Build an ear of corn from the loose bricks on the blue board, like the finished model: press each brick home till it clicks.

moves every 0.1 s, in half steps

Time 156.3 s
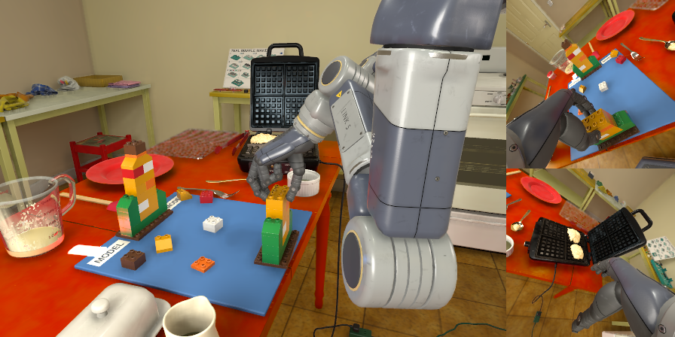C520 R589544526500600500422500562096t515488623i521606624m504606625r487607622l472604602e568529464 L510572405500600500597500474031t514477624i523432626m507431625r490458556l478459551e535557328

L501478499t501508500i500491500m500491500r500500503l500501501
L496468501t501506500i501493500m500493500r500501504l501502505
L474468513500502500500t501503500m500497500r500500505l500501504
L448478529500506500500r500501504l500501503
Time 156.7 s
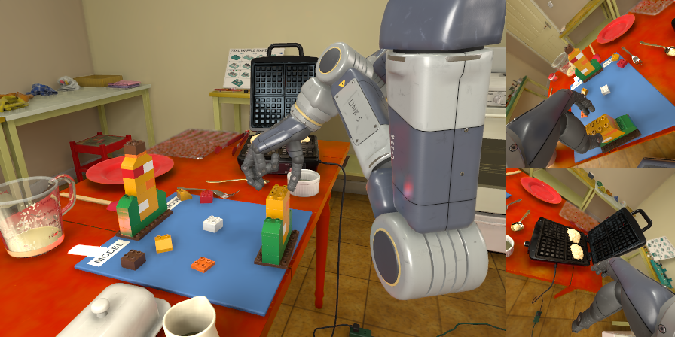C520 R590544526500600500422500562096t515488623i521606624m504606625r487607622l472604602e568529464 L509566406500600500597500474045t515483624i523424626m507423625r490458559l479460554e549557335

L428506540500510500500i501500500r500500503l500500502
L415532546501512501500m500500501e530486573
L412546549501514501500r500500502l501500502
L413550548501514501500t500499500e511478580
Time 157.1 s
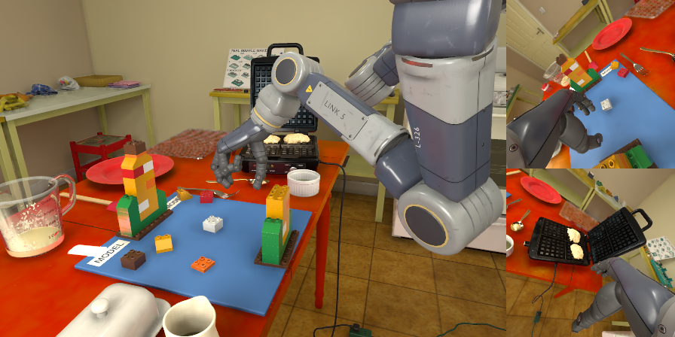C520 R590544526500600500422500562096t515488623i521606624m504606625r487607622l472604602e568529464 L491571417501600499594499466045t515483624i524423626m507424625r490459563l478460557e561553354

L426556541501514501500r500500502l500500502e515470578
L441562533501514501500r500501501e510470567
L459562524504512502500r500501501e499484537
L474560513504510502500r500501501e494496514
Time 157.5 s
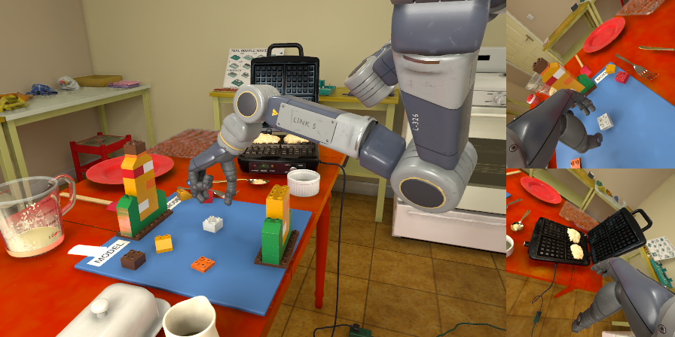C520 R590544526500600500422500562096t515488623i521606624m504606625r487607622l472604602e568529464 L477583425501600500590499456044t515483624i524423626m507424626r490459565l478460559e562547368

L487548504501506501500e498498507
L497534500501504501500e501498504
L501518499
L500508497500502500500
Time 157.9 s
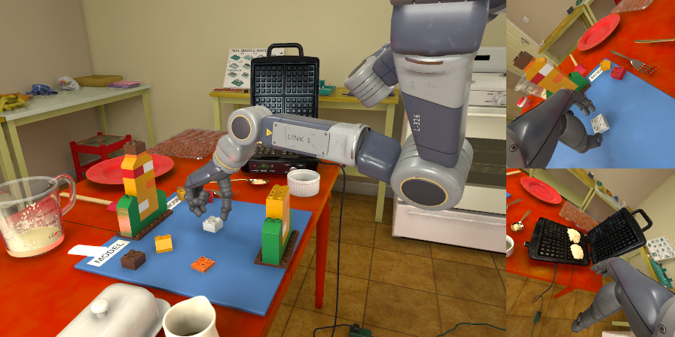C520 R590544526500600500422500562096t515488623i521606624m504606625r487607622l472604602e568529464 L475591426500600500588500453044t515483624i524423626m507424626r490460566l478460559e562547369

hold
hold
L501500499
hold
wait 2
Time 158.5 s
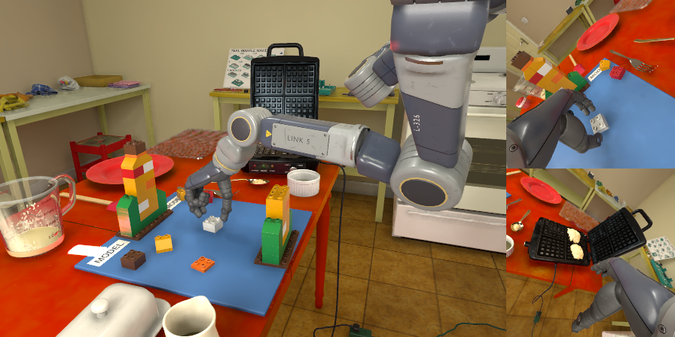C520 R590544526500600500422500562096t515488623i521606624m504606625r487607622l472604602e568529464 L475591426500600500588500453044t515483624i524423626m507424626r490460566l478460559e562547369

L500512497
L501524499
L501526499
L500520497
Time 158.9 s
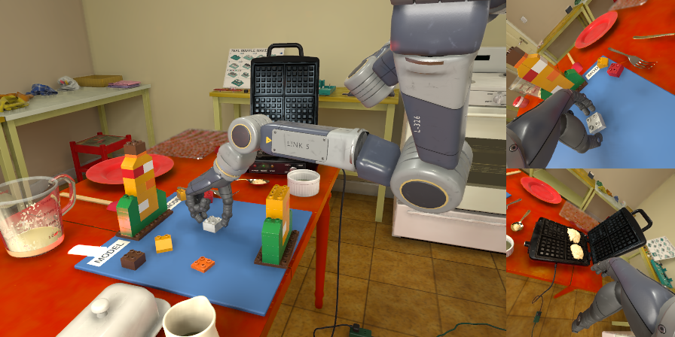C520 R590544526500600500422500562096t515488623i521606624m504606625r487607622l472604602e568529464 L476595426500600500588500453044t515483624i524423626m507424626r490460566l478460559e562548368

L500512497
L500504497
hold
hold
Lt500496500i500505500m500505500
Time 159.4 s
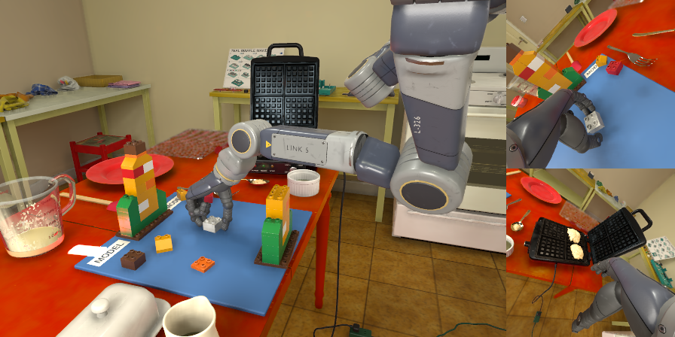C520 R590544526500600500422500562096t515488623i521606624m504606625r487607622l472604602e568529464 L475597426500600500588500453044t515483624i524423626m507424626r490460566l478460559e562548367

Li500506500m500506500
Lt500496501i500506500m500506500
Lt500496501i500506500m500506500
Lt500496500i500506500m500506500
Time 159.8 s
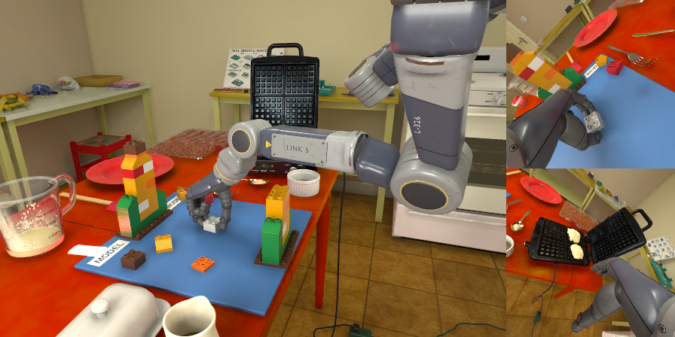C520 R590544526500600500422500562096t515488623i521606624m504606625r487607622l472604602e568529464 L475597426500600500588500453032t515478625i524431626m507431626r490460566l478460559e562548367

Lt500494500i500506500m500506500
Lt500497499i499502499m500501499
Lt501480494i498508497m499508496r500500499l501500499
Lt503464486i497516494m499515492r500500497l501500498
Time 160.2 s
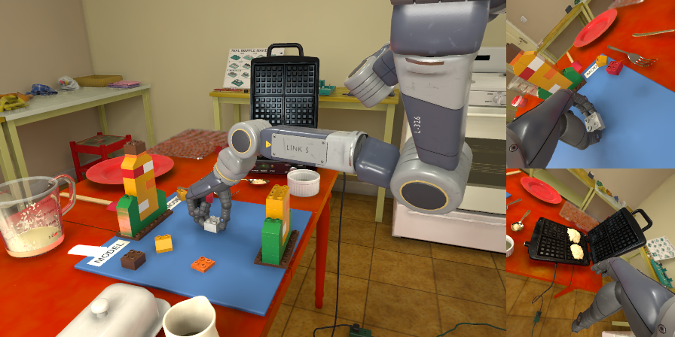C520 R590544526500600500422500562096t515488623i521606624m504606625r487607622l472604602e568529464 L475597426500600500588500453028t515476625i524434625m507434625r490460566l478460559e562548367

Lt505456479i497522492m499521490l501500497
Lt505457480r500500497
Li498523491r500500497l500500498e490506490
Lr500500497l500500498e484514480
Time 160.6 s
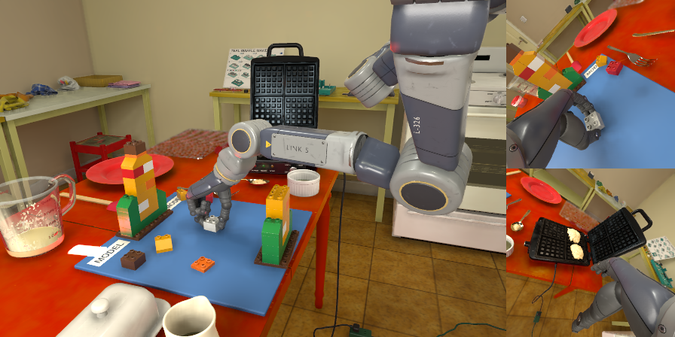C520 R590544526500600500422500562096t515488623i521606624m504606625r487607622l472604602e568529464 L476597426500600500588500453025t515474624i524434625m508434625r490460562l479460556e561548366

Lt505458480i497522492r500500497l500499498e481514477
L500488497
L500472497m497522490r500499497l500499498e494500500
L507448496500498500500e503498506
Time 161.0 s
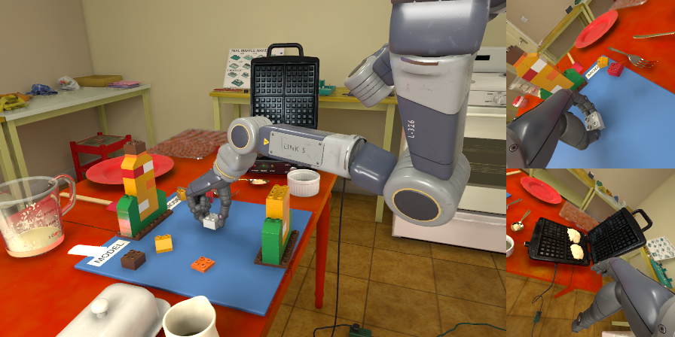C520 R589544526500600500422500562096t515488623i521606624m504606625r487607622l472604602e568529464 L475595426500600500588500453025t515474624i525434625m508434625r490460559l479459554e559550363

L514420492
L536412483500494500500t507458480r499499499l500499498
L561422468500490500500
L579434459500488500500e529508449
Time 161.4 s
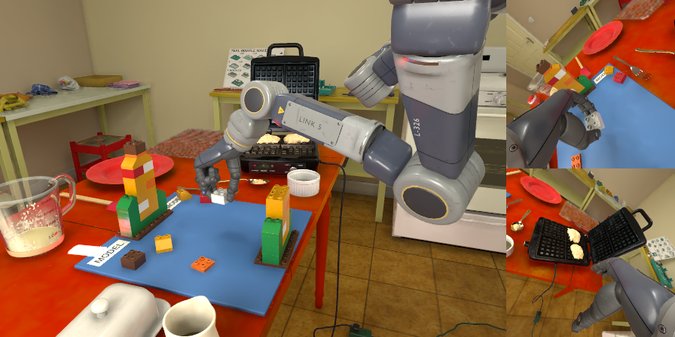C520 R590544526500600500422500562096t515488623i521606624m504606625r487607622l472604602e568529464 L481579424500600500590500456025t515474624i525434625m508434625r490459557l478458551e563550362

L585440457500488500500r500499499
L582446456500488500500
L579452459499488499500
L571460464499488499500
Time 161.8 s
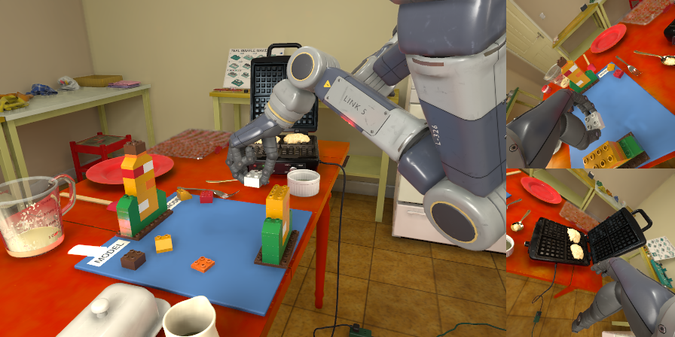C520 R590544526500600500422500562096t515488623i521606624m504606625r487607622l472604602e568529464 L501565414499600501594501465025t516474624i525434625m508434625r490458556l478458551e569551349

L561470468499490499500
L545488475499492499500e522494480
L528508483
L513514491499498499500
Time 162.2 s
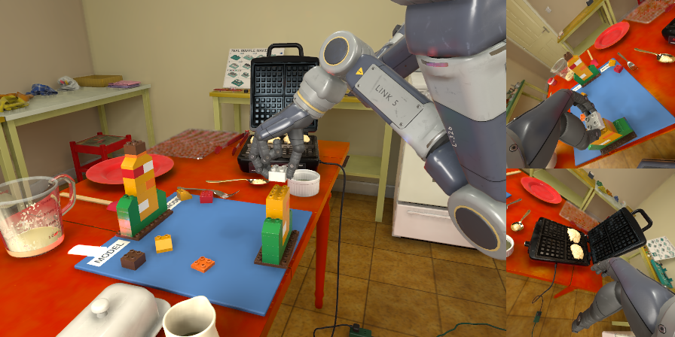C520 R590544526500600500422500562096t515488623i521606624m504606625r487607622l472604602e568529464 L511562409500600501596501471025t516474624i525434625m508434625r490458556l478458551e573550343

L504510496
hold
hold
L500500497
hold
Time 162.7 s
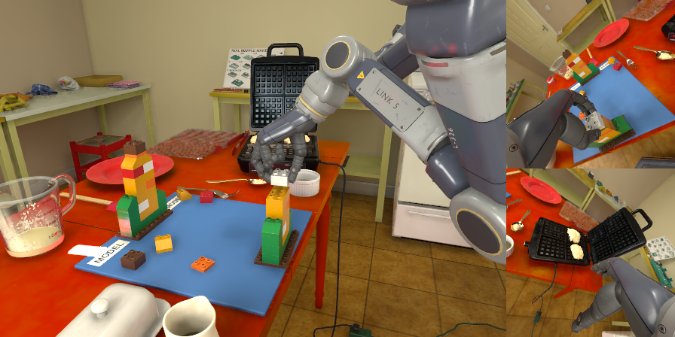C520 R590544526500600500422500562096t515488623i521606624m504606625r487607622l472604602e568529464 L512564409500600500596500471025t516474624i525434625m508434625r490458556l478458551e572551342

hold
L500500497500498500500
L500504497
L499508496500496500500t507458480r500499500
L499512496
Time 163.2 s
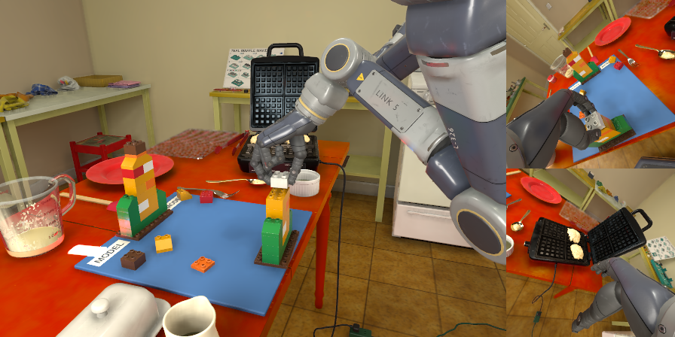C520 R590544526500600500422500562096t515488623i521606624m504606625r487607622l472604602e568529464 L511565409500600500596500473025t516474624i525434625m508434625r490457556l478458551e572551342

L499512496
L502514496
L502516496
L502522496500500500500
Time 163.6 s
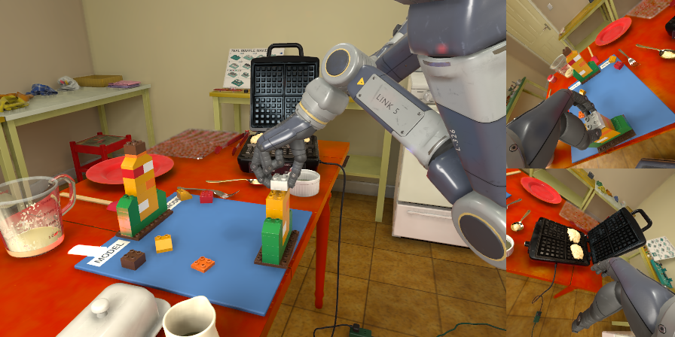C520 R590544526500600500422500562096t515488623i521606624m504606625r487607622l472604602e568529464 L511566409499600501596501473025t517474624i525434625m508434625r490457556l478458551e572551340

L502528496t503458480m497521491
hold
hold
L500508497
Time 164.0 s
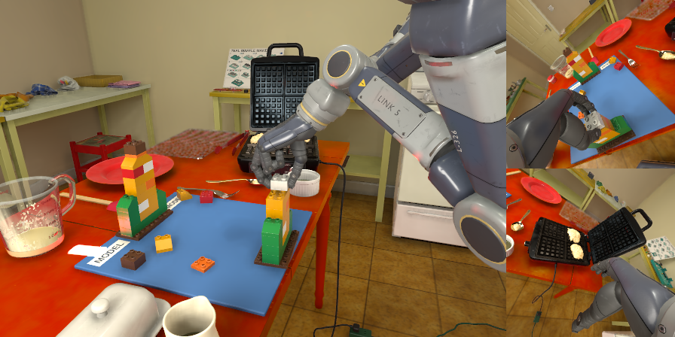C520 R590544526500600500422500562096t515488623i521606624m504606625r487607622l472604602e568529464 L511566409499600502596502473025t516474624i525434625m507434625r490457556l478458551e571551339

L500492497
L500488497
L502490496500502500500
hold
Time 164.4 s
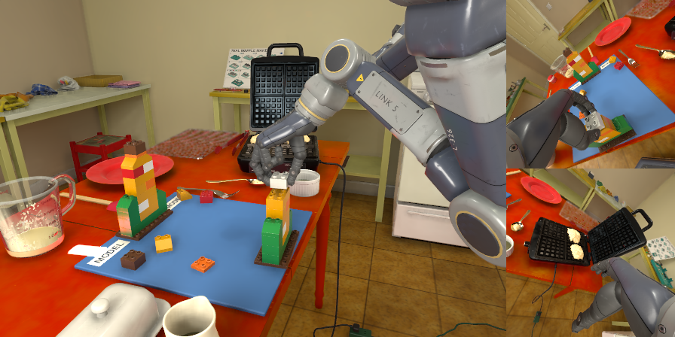C520 R589544526500600500422500562096t515488623i521606624m504606625r487607622l472604602e568529464 L511565409500600500596500472025t515474624i525434625m507434626r490457556l478458551e572551341

L502502496500502500500
L500508497
L499510499
L500512497
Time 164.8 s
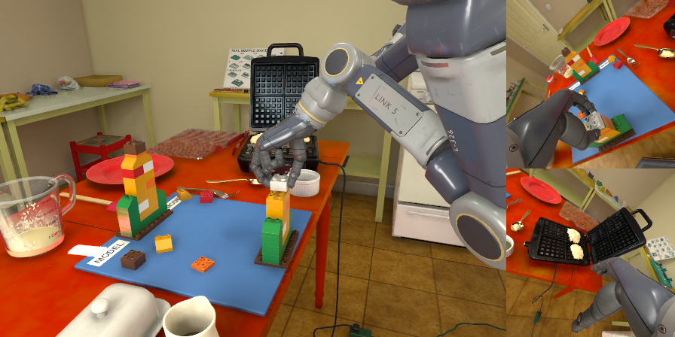C520 R590544526500600500422500562096t515488623i521606624m504606625r487607622l472604602e568529464 L511566409500600500596500472025t515474624i525434625m507434626r490457556l478458551e571551340

L502514496e491504487
L502518496t506458480m498522489
L502520496
L502520496
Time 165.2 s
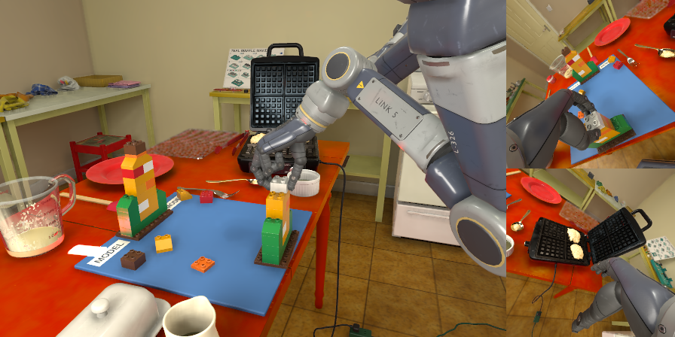C520 R590544526500600500422500562096t515488623i521606624m504606625r487607622l472604602e568529464 L511567408499600501596501472025t516474624i525434625m509434625r490457556l478458551e570552338

hold
hold
L501510499t502477493i498511497m498511496
L501502499499498499500t500499500i500500501m500500501
L501500499t500501500i500499500m500499500
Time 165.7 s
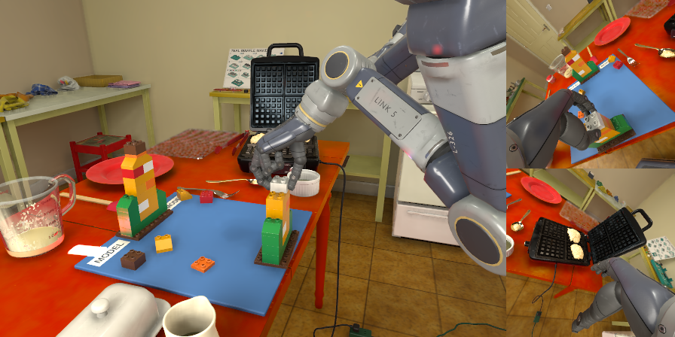C520 R590544526500600500422500562096t515488623i521606624m504606625r487607622l472604602e568529464 L511567409500600501596501472026t516475624i525434625m508434625r490457556l478458551e570552339

L501498499t500502500i500497500m501498500
L503496497t500502499i500496499m500497499
L503492497t500507500i500492500m500492500r500501502l500501501
L500480497i499493500m499492500r500500504l501503503
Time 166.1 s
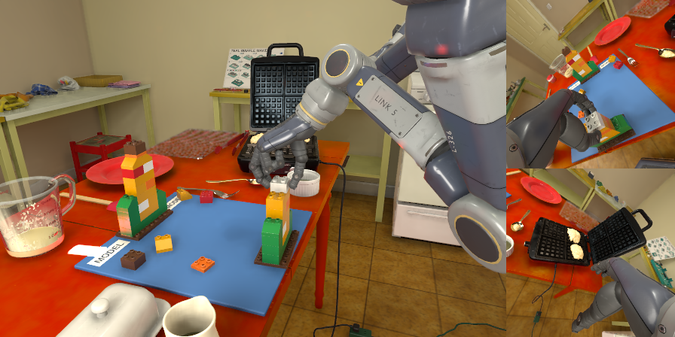C520 R590544526500600500422500562096t515488623i521606624m504606625r487607622l472604602e568529464 L511567409500600501596500473033t515478624i525430625m509430625r490457556l478458551e571551339

L494472497t500504500m498495500r500501503l500501504
L476472500514506503500t500501500r500503504l500501503
L457476504527512505500r500502504l500501505
L445488508532520505500r500502504e479510465
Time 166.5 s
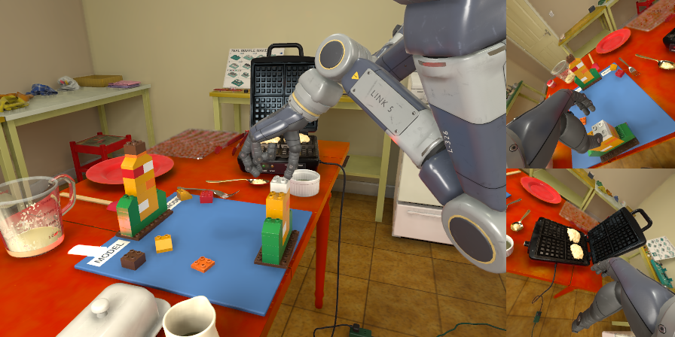C520 R590544526500600500422500562096t515488623i521606624m504606625r487607622l472604602e568529464 L507561410498599510595505469045t515483624i524424625m507424625r490460562l478461556e568552339

L442502510534524504500r500500502l501500504e505498473
L441514516531530504500r500500502e495502480
L435524527527536502500e459514489
L432532541521540502500r500500502e420524493
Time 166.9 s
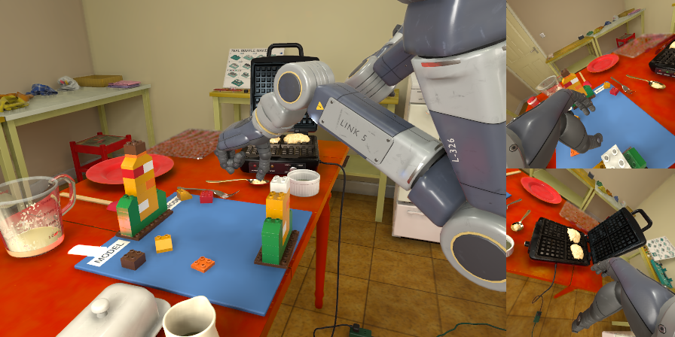C520 R590544526500600500422500562096t515488623i521606624m504606625r487607622l472604602e568529464 L494563415501595532585516450045t515483624i524424625m507424625r490460565l479461560e564554335

L433536551513544499500
L441538560503546500500
L447540566497546503500
L455542572490546504500
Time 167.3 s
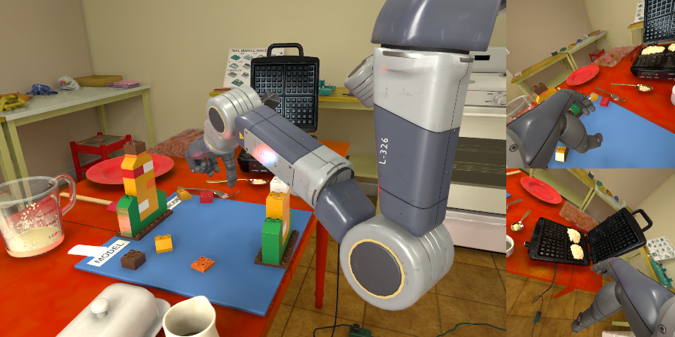C520 R589544526500600500422500562096t515488623i521606624m504606625r487607622l472604602e568529464 L482570426510593534567519428045t515483624i524424625m507424625r490460566l479461560e533557332

L458540575487544507500
L462540576486542508500
L467540577484542512500
L472536573484538515500
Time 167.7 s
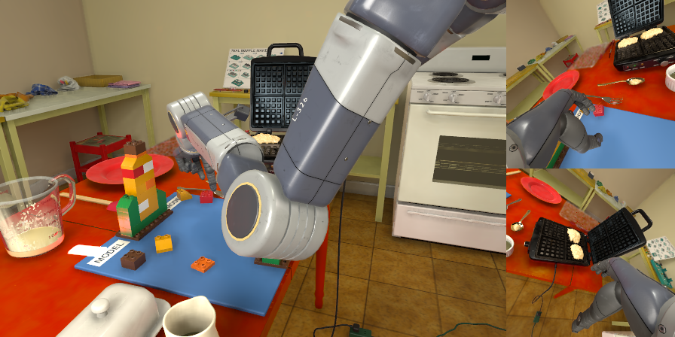C520 R589544526500600500422500562096t515488623i521606624m504606625r487607622l472604602e568529464 L473579443515597520539513409045t515483624i524424625m507424625r490460566l479461560e502546340

L476534566484534515500
L482534557485530516500
L490532548488526517500
L496528537490520515500
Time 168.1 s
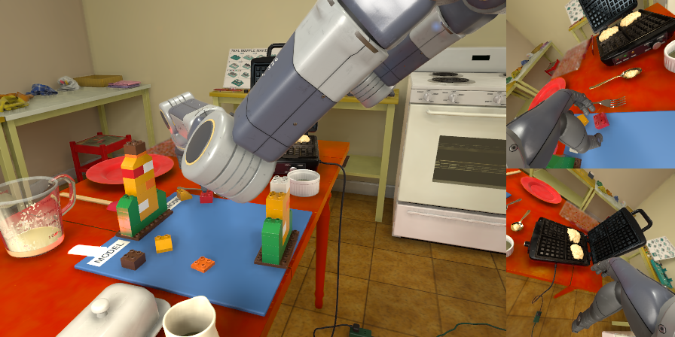C520 R589544526500600500422500562096t515488623i521606624m504606625r487607622l472604602e568529464 L468587458506600505512504401045t515483624i524424625m507424625r490460566l479461560e492535356

L499522523492514512500
L502516511494510508500
L503510503
L501504499500502503500
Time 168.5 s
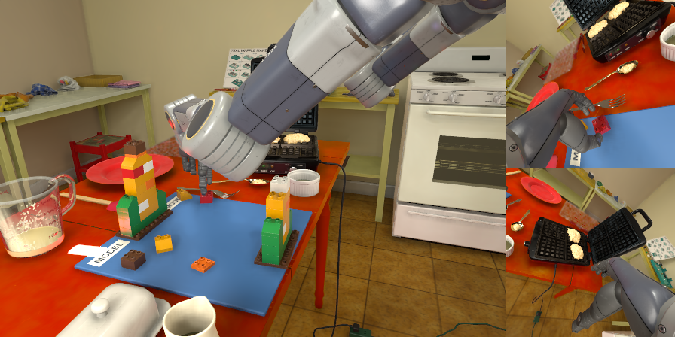C520 R590544526500600500422500562096t515488623i521606624m504606625r487607622l472604602e568529464 L467591462500600500504500400045t515483624i524424625m507424625r490460566l479461560e492532363

hold
hold
hold
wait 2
Le492490500
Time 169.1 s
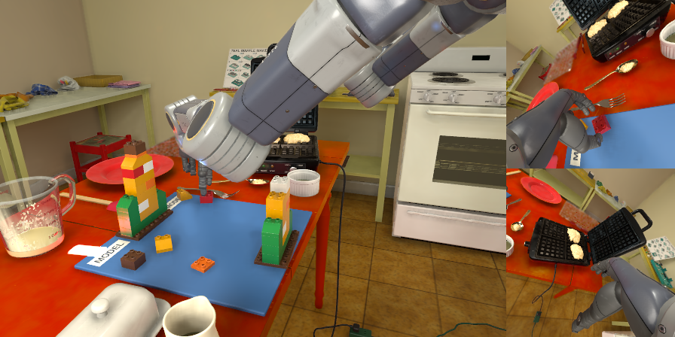C520 R590544526500600500422500562096t515488623i521606624m504606625r487607622l472604602e568529464 L467591462499600500504500400045t515483624i524424625m507424625r490460566l479461560e492532363

Le479478498
Le473472498
Le475470499
Le476468500
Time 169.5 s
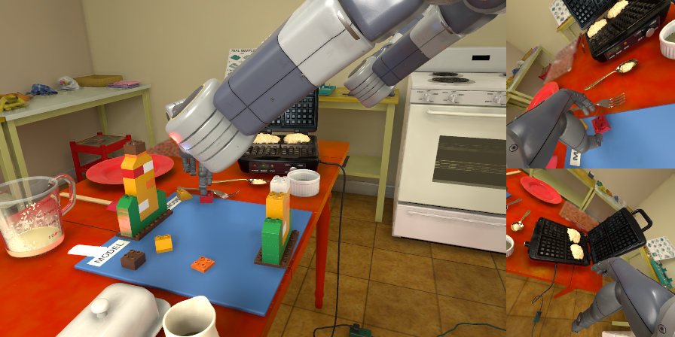C520 R590544526500600500422500562096t515488623i521606624m504606625r487607622l472604602e568529464 L467591462499600500504500400045t515483624i524424625m507424625r490460566l479461560e487527362

Le477466502
Le477466505
Le479466506
Le483466508
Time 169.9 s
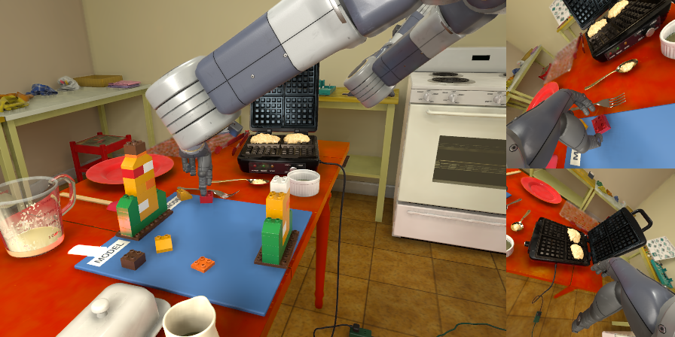C520 R590544526500600500422500562096t515488623i521606624m504606625r487607622l472604602e568529464 L467591461499600500504500400045t515483624i524424625m507424625r490460566l479461560e481519362

hold
hold
hold
hold
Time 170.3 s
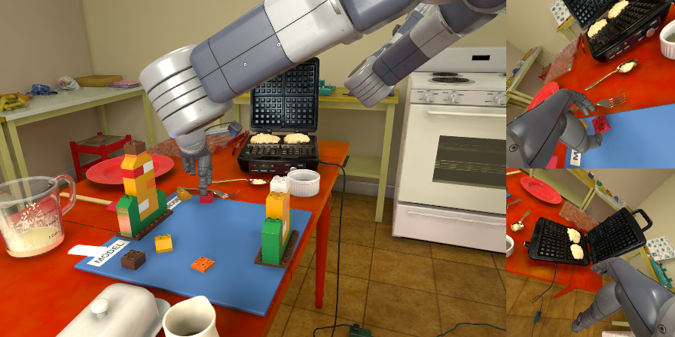C520 R590544526500600500422500562096t515488623i521606624m504606625r487607622l472604602e568529464 L467591461500600500504500400045t515483624i524424625m507424625r490460566l479461560e480517362

L504512496
L506526495e510510507
L504528496e510510510
L502524496
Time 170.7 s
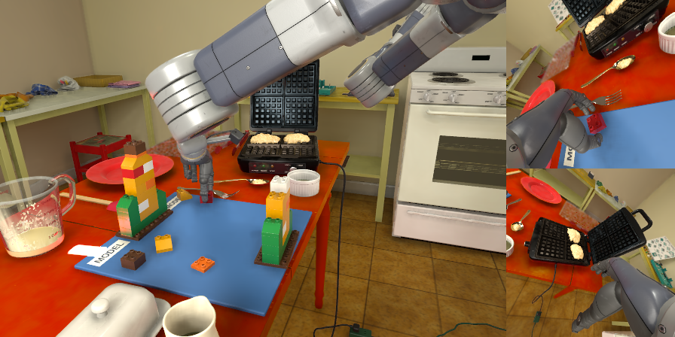C520 R590544526500600500422500562096t515488623i521606624m504606625r487607622l472604602e568529464 L468596461500600500503500400045t515483624i524424625m507424625r490460566l479461560e482518363

hold
hold
L501498499
hold
hold
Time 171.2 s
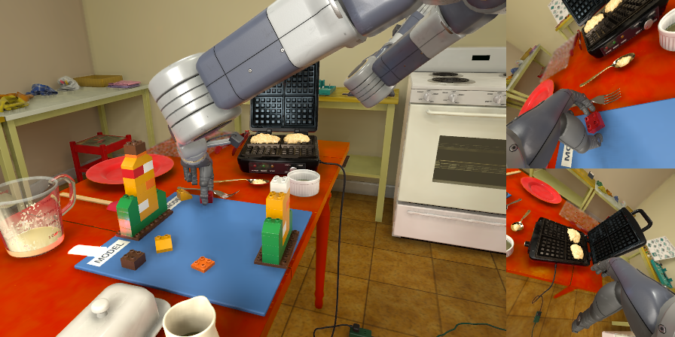C520 R590544526500600500422500562096t515488623i521606624m504606625r487607622l472604602e568529464 L468598461500600500504500400045t515483624i524424625m507424625r490460566l479461560e482519364

hold
L502498496
Lt500495500i499505500m499505500
hold
Li500505500m500504500
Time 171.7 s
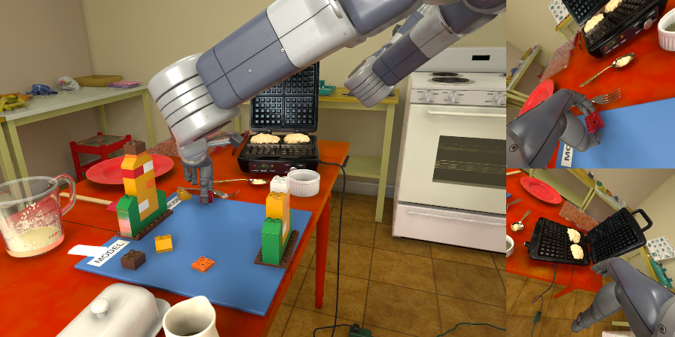C520 R590544526500600500422500562096t515488623i521606624m504606625r487607622l472604602e568529464 L468598461499600500503500400038t515480624i523428625m506427625r490460566l479461560e482519364

Lt500496500i500505500m500504500
Li500505500m500504500
Lt500496500i500505500m500504500
Lt500499500i500505500m500504500
Li500501500m500499500
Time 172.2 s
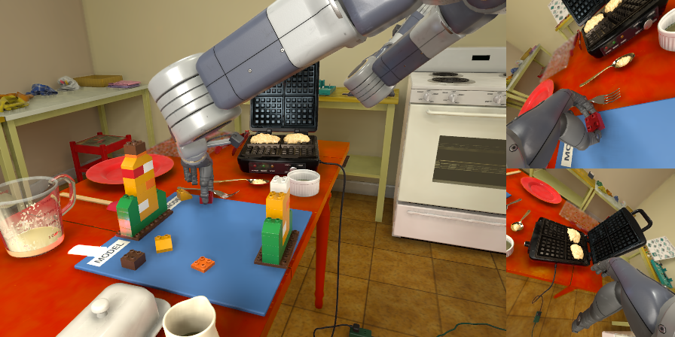C520 R590544526500600500422500562096t515488623i521606624m504606625r487607622l472604602e568529464 L468598461500600500504500400029t515477625i524433626m506432625r490460566l479461560e482519364

Lt501483496i499508498m500506498r500499498l500500499
Lt503466488i498515494m499514494r500500497l500500497
Lt505457480i497522491m499520490r500500497
Lt505459481m499520491r500500497l501500497
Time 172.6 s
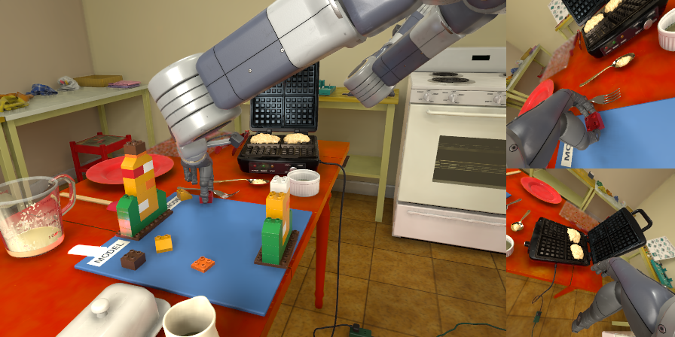C520 R590544526500600500422500562096t515488623i521606624m504606625r487607622l472604602e568529464 L468598461500600500503500400026t515474624i524434625m506433625r490460564l479461558e482519364

L501488499t505459481i497523491m499521491r500500497
L501474499r500500497l501499498
L505448493501498499500r500500497l500500498
L509422483501492499500e466460469
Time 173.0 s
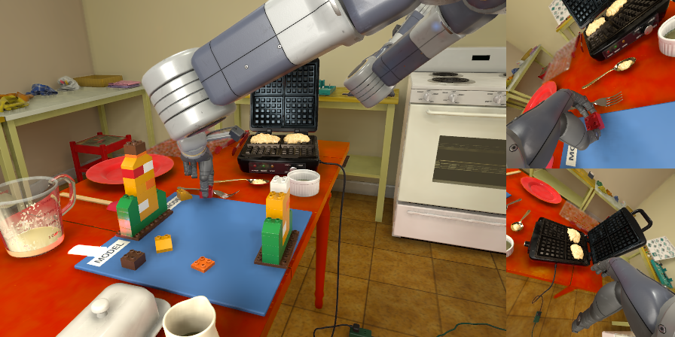C520 R590544526500600500422500562096t515488623i521606624m504606625r487607622l472604602e568529464 L468594461500600500504500400025t515474624i524434625m505434625r490460560l479460555e480517361

L523420463499482499500m501520491r500499497l500500498e464464449
L538438438497470500500e474488428
L550452421500460500500e487508422
L556458416500454500500r499499499l500499499
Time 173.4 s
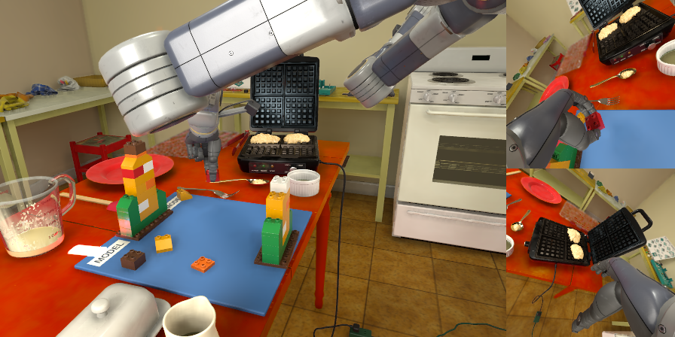C520 R590544526500600500422500562096t515488623i521606624m504606625r487607622l472604602e568529464 L475578449500600500524500403025t515474624i525435625m507433625r491459557l479460553e474513347

L559460413500452500500
L559462413499452499500
L559464413499452499500r500499499l500499499e514528462
L559464413499450499500e515526475
